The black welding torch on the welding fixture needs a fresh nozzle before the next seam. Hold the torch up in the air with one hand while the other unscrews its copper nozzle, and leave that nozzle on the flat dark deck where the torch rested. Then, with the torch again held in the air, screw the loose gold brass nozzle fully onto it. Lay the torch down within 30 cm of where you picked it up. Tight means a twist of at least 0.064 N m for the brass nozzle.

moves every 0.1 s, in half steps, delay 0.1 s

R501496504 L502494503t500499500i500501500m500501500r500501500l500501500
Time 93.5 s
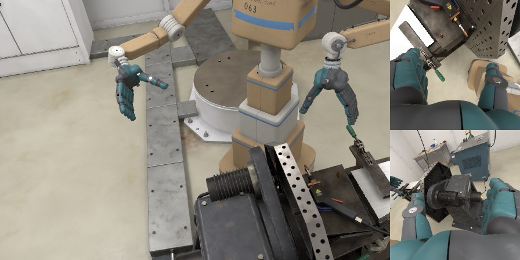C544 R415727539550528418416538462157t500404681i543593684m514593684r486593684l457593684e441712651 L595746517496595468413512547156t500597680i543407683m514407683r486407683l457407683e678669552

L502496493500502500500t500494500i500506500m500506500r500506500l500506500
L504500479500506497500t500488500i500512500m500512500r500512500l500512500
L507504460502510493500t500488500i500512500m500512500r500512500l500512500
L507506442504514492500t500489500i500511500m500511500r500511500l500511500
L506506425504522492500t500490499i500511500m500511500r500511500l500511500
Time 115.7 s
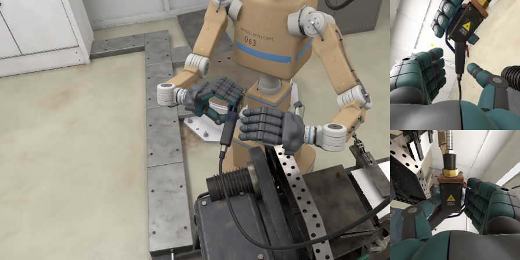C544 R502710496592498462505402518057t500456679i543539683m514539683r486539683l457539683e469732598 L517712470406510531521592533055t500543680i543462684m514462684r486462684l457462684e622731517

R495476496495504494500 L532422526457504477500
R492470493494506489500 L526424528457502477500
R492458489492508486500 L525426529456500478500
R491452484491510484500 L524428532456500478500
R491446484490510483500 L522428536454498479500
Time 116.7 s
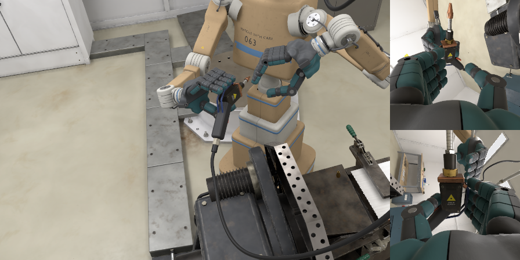C544 R495688485579464450476408530057t500456679i543539683m514539683r486539683l457539683e470729595 L530676487420561496556572459045t500539680i543468684m514468684r486468684l457468684e635695513

R488440481490512477500 L504440568452500489500t500498500
R488440484490512477500m500489498r500489498 L501446567451500492500t500494498i500503499m500503499r500503499l500503499
R488440484490512477500 L497448560454500495500t500499500i500501500m500501500r500501500l500501500
R488436484490512477500 L495448549453498498500t500495499i500502499m500502499r500502499l500502499
R488436484492514476500 L493450538454496502500t500499501i500499500m500499500r500499500l500499500
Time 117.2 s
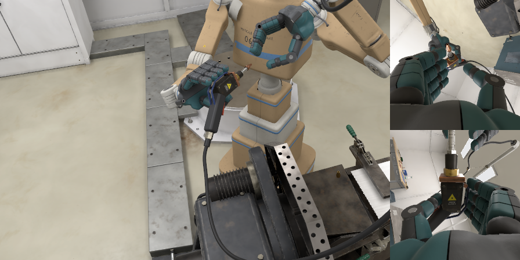C544 R490673478563445446459417538055t500457679i543538683m514538683r486538683l457538683e473726593 L530661502425558466562542434039t500535680i543470683m514470683r486470683l457470683e631684512

R488436484492514476500 L495446526453494508500
R489436486493512478500 L496442518454492509500
R489436488493512478500 L497440512458492511500
R490444493493510480500 L492444509464492512500
R491450494494508482500 L491450504468492511500
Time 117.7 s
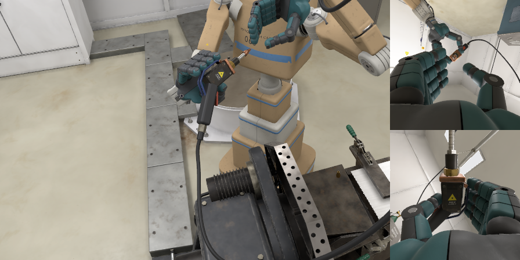C544 R485658472544432442447428545055t500457679i543538683m514538683r486538683l457538683e477722590 L529647505425532442565519426039t500534680i543469683m514469683r486469683l457469683e625681510

R495454496495508486500 L488458501473492511500
R497462500496508488500 L486470495482494509500
R500468503496506491500 L485480494489496506500
R502476506 L486490495494498502500
R502482509495502496500 L490496500
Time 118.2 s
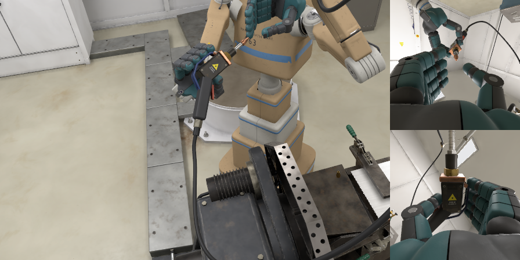C544 R483651469534428440442433547055t500457679i543538684m514538684r486538684l457538684e479720588 L525640503426518435567512427039t500534681i543469683m514469683r486469683l457469683e613686507

hold
hold
R507492512493502500500
hold
hold
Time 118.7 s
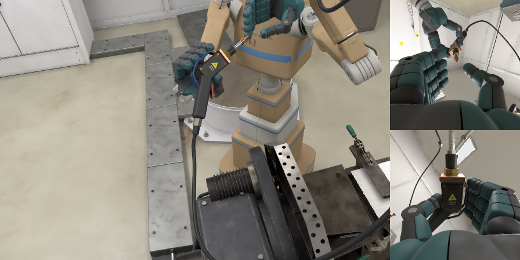C544 R483650469532427440442435549055t500457679i543538684m514538684r486538684l457538684e480720588 L525640503426518435568512427039t500534681i543469683m514469683r486469683l457469683e612686507

R504490509496500501500
hold
hold
R503492510
hold
Rt500528493m500488497r500488497
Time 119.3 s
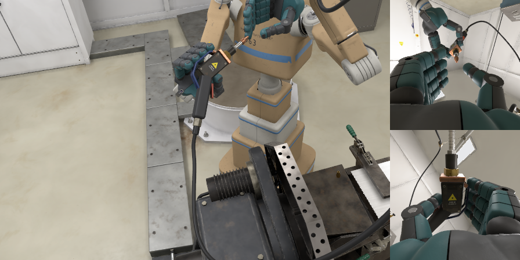C544 R483650469533427441442435549055t500457679i543538684m514538684r486538684l457538684e480719588 L525640503426518435568512427039t500534681i543469683m514469683r486469683l457469683e612686507

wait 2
L496496501491502492500
L491498494482506483500
L486500488474510472500
L484502485466510465500
L482502486462512463500
